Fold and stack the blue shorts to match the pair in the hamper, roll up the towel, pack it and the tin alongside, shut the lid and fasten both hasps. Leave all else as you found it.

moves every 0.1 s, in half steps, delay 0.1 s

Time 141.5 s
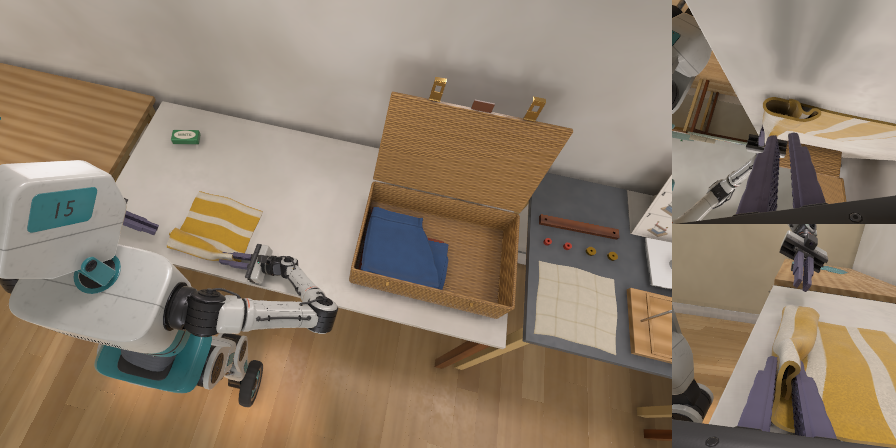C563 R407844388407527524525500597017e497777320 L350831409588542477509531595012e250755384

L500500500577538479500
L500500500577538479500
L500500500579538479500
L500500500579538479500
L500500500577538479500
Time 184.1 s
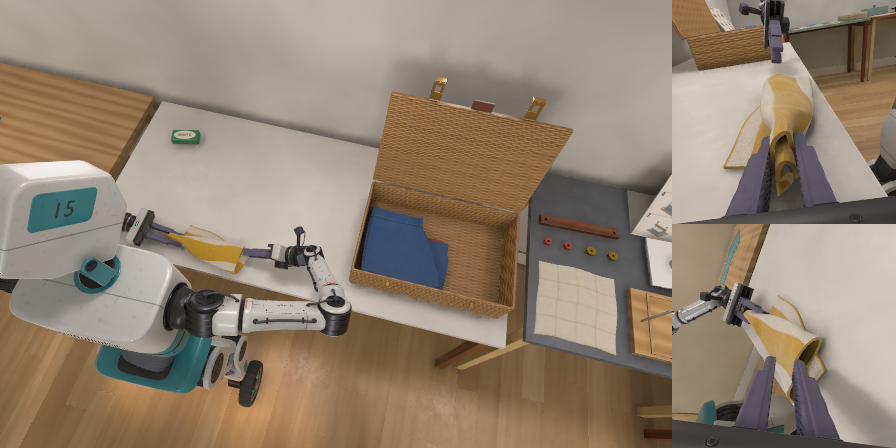C563 R432829387412542522546588513020e505755314 L370843404593528476475500403023e260784377

R500500500577462479500
R500500500577464479500
R500500500577464479500
R500500500577462479500
R494500502572464483517e500502506
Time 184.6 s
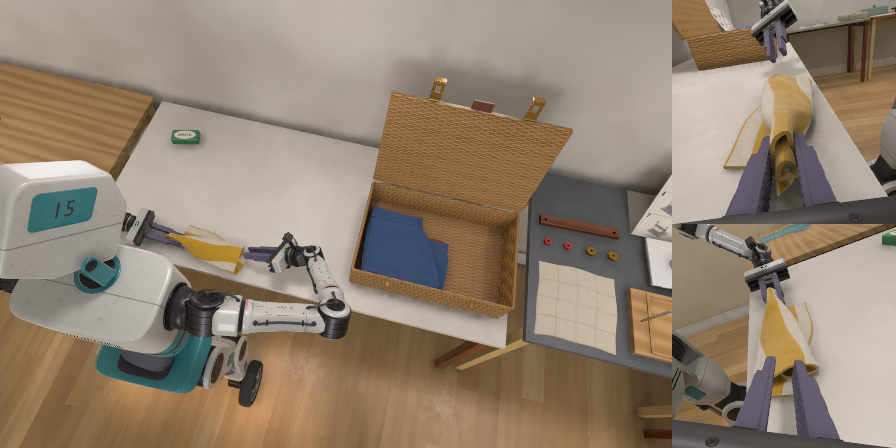C563 R432830387412543523539535585020e505757313 L370843404593528476475500403023e260784377

R472502512545478492500
R448500522517492502535
R440502522504498507500
R444502521502500508526
R451506519502502506500
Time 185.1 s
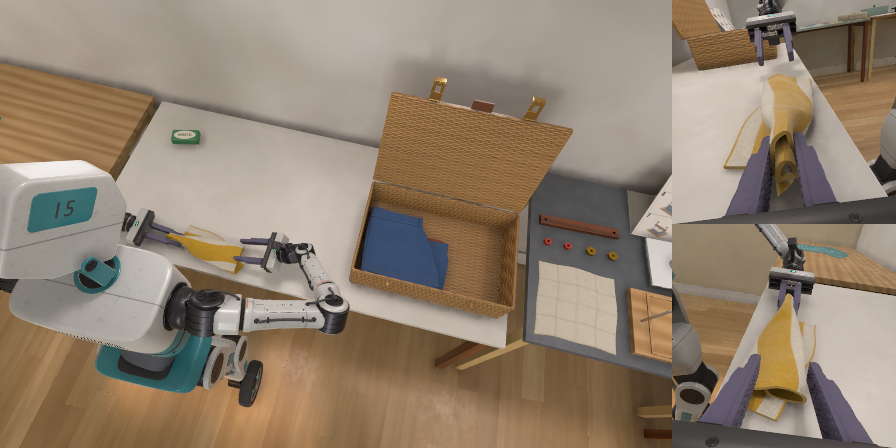C563 R424830390411539522524500597055e504761317 L370843404593528476475500403023e260784377

R457508516502502506500
R464514512502500508500
R470522510502500508500
R475528509502500506500
R481530507502500506500
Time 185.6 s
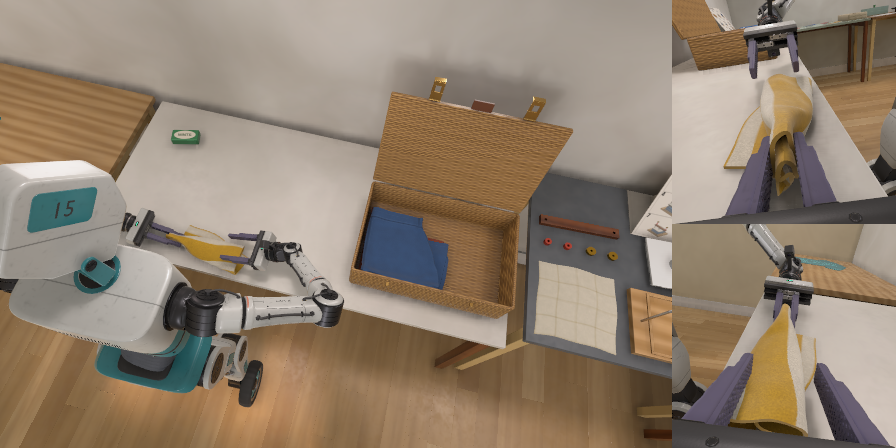C563 R411833395408532523524500597072e501769323 L370843404593528476475500403023e260784377

R488526503
R494522500501502502500
R498520501
R498520501501500502500
R501516502
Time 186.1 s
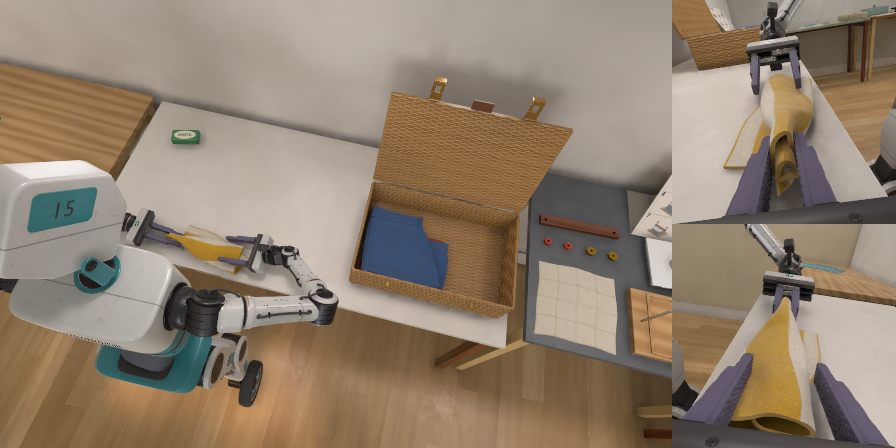C563 R408840395407529524525500597072e497776325 L370843404593528476475500403023e260784377

R500514500
hold
hold
R500502500500500500503
hold
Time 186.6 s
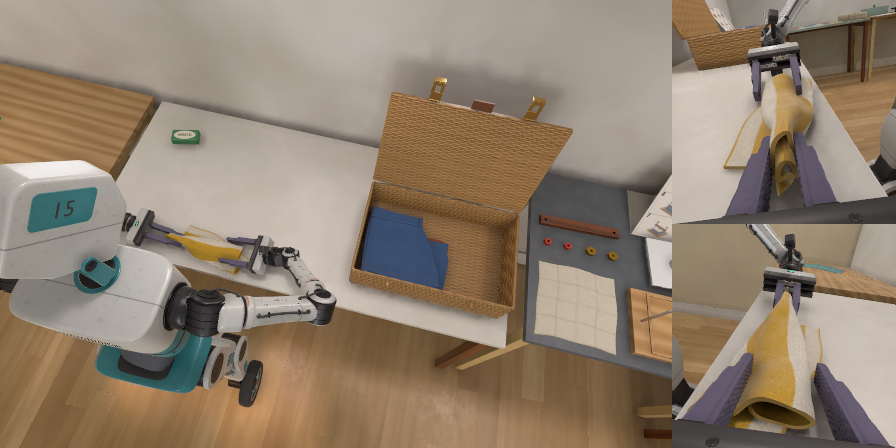C563 R408843395407528524525500597072e496778326 L370843404593528476475500403023e260784377

R500500500
R500500500500500500503
R501500502500500500503
hold
hold
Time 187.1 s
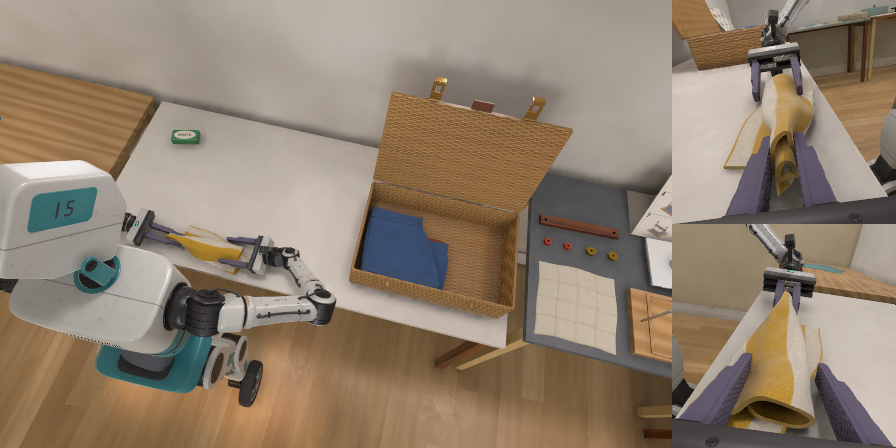C563 R408843395407528524525500597075e496778326 L370843404593528476475500403023e260784377

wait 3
R499500498500500500497
hold
R501500498
R499500498500500500497
R499500498
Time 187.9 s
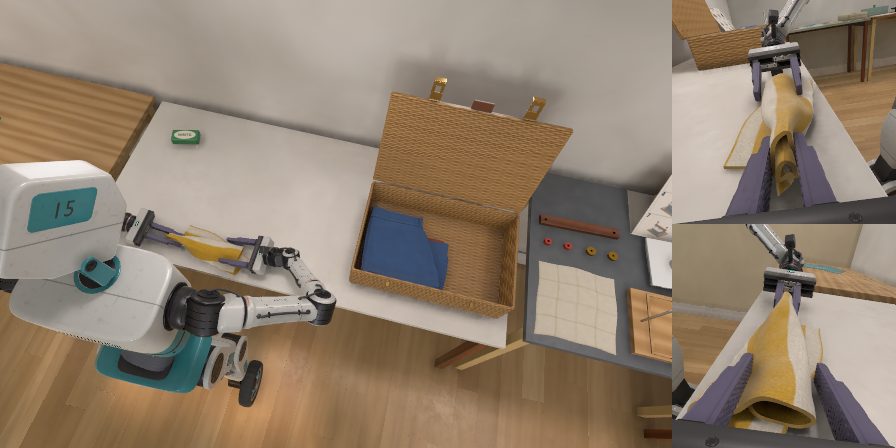C563 R408843395407527524525500597072e496778326 L370843404593528476475500403023e260784377

R499500498500500500497
R500500500
R500500500500500500497
hold
R500500500500500500497
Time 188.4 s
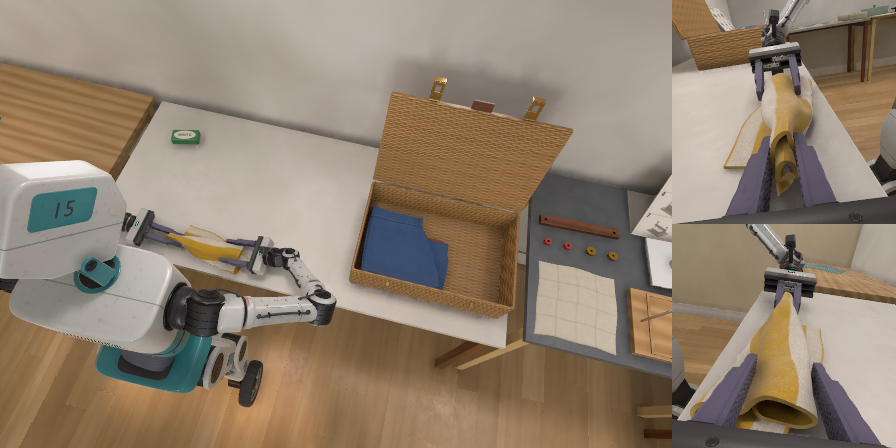C563 R408843395407527524525500597063e496778326 L370843404593528476475500403023e260784377

hold
R501502502500500500497
hold
R500500500500500500497
hold
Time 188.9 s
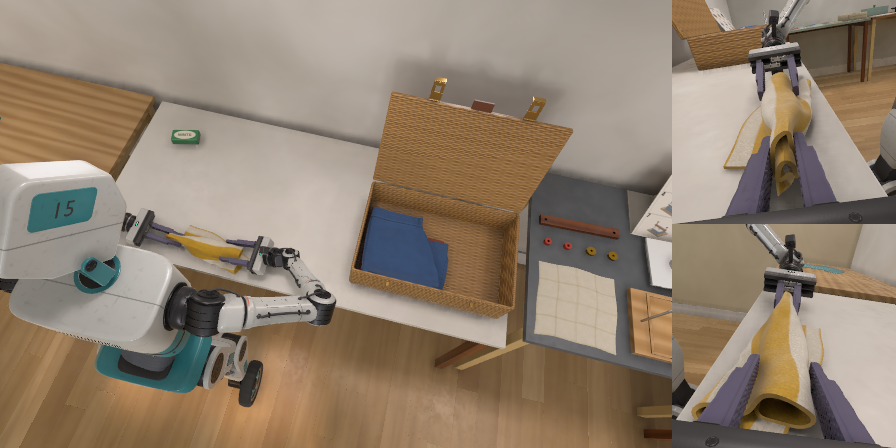C563 R408843395407527524525500597057e496778326 L370843404593528476475500403023e260784377

R500500500500500500497
hold
R500500500500500500497
hold
R500502500499500498497
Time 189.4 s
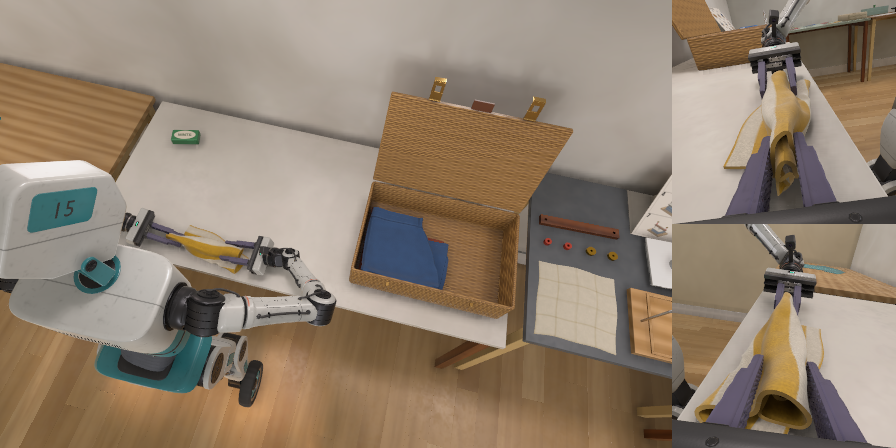C563 R408843395407527524525500597048e496778326 L370843404593528476475500403023e260784377

hold
R500500500500500500497
hold
R500500500500500500497
hold
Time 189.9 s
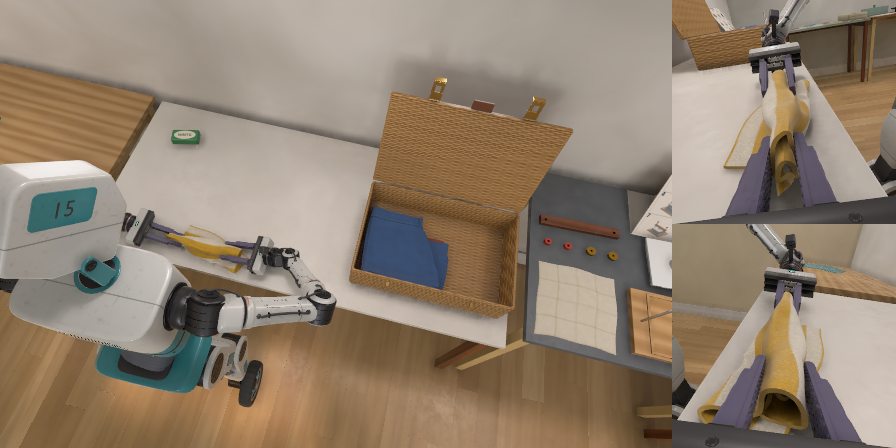C563 R408843395407528524525500597040e496778326 L370843404593528476475500403023e260784377

R500500500500500500497
hold
R500502500500500500497
hold
hold
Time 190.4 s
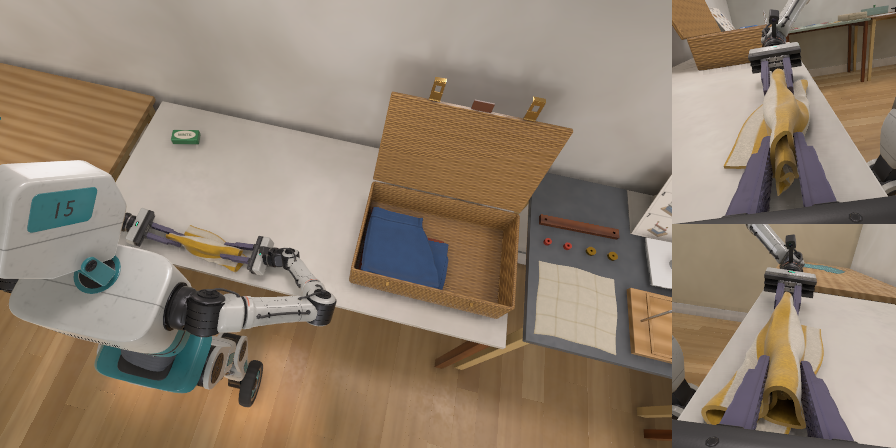C563 R408843395407527524525500597035e496778326 L370843404593528476475500403023e260784377

R502500499500500500497
hold
R500502500500500500497
hold
R500502500499500498497
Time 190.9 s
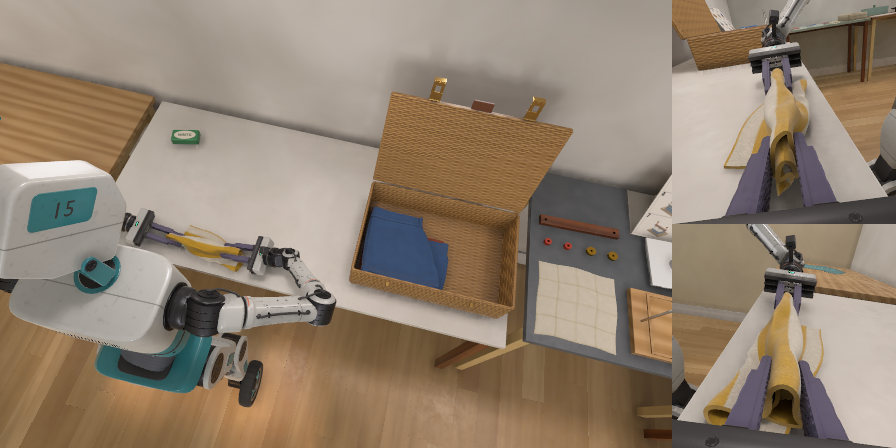C563 R408843395407527524525500597030e496778326 L370843404593528476475500403023e260784377

hold
R500500500500500500497
hold
R500502500500500500497
hold
